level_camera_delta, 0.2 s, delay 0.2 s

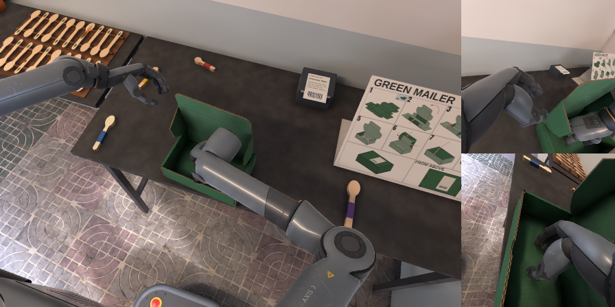R -67 842 392, 15 98 -16, -65 22 73, 48, tips 17 15 124, 27 80 125, 6 79 125, -15 79 121. L -195 656 531, 68 65 -35, -46 1 -89, 32, tips 17 -24 123, 26 -72 124, 6 -73 124, -15 -74 121. Base. Camera 1659, 0 88 47, 100 0 0

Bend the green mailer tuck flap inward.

R514513486516521512501t500499500i500500500m500501500r500500500 L542432482510498521506t500505501i500498500m500500501r500500500 B500500500
